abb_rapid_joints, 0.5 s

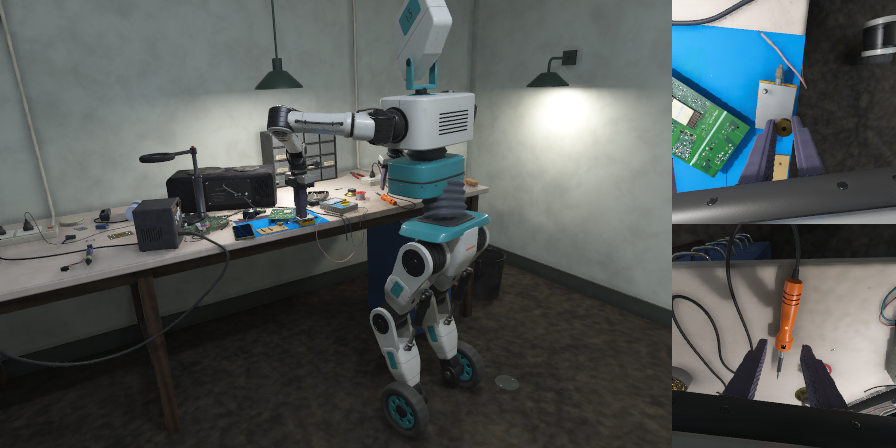R joints 101 47 -123 128 -123 72 -69, 425 -227 78, 36 -14 -92, 37 93 0, 46. L joints 101 47 -124 100 93 -63 142, 458 261 49, 0 0 -100, -100 -3 0, 21. Torso joints 348. Base. Camera -920 1299 566, 71 -63 -31, -67 -74 -4
T_ROB_R: MoveAbsJ [101.1,46.9,-123.4,128.2,-123.1,72.2,-68.6], vmax, fine, tool0;
T_ROB_R: g_MoveTo 45.9;
T_ROB_L: MoveAbsJ [100.8,46.7,-124.1,100.5,92.8,-63.2,142.4], vmax, fine, tool0;
T_ROB_L: g_MoveTo 21.3;
Set_torso [347.5];
Set_base [0.0,0.0,0.0];

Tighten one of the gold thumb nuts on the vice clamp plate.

T_ROB_R: MoveAbsJ [101.0,46.9,-123.4,128.1,-123.1,72.1,-68.6], vmax, fine, tool0;
T_ROB_L: MoveAbsJ [100.5,47.0,-123.7,100.5,92.5,-63.2,78.9], vmax, fine, tool0;
T_ROB_L: g_MoveTo 0.3;
